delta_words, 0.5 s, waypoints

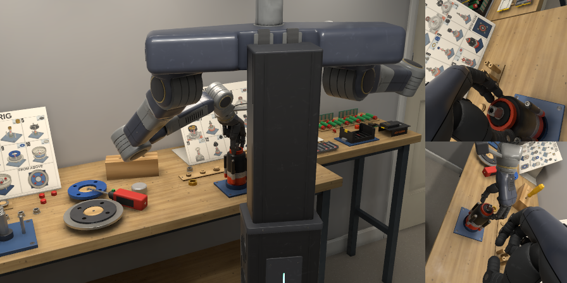R 269 438 1533, 1 100 -1, -98 0 -18, 7, tips 18 31 106, 18 63 108, 6 44 74, -10 40 66, -21 39 59. L 67 592 1494, 1 100 -2, -35 -1 -94, 49, tips 16 -14 124, 24 -78 125, 6 -78 126, -10 -42 57, -22 -42 52. Base. Camera 743, -1 36 93, 100 2 0

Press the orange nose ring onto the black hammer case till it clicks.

R right 0 close 1t500499501i500500500m500499499r500500500l500500500 L up 11 close 1t499499500i500499500m500500500r500503507l501502506 B500500500
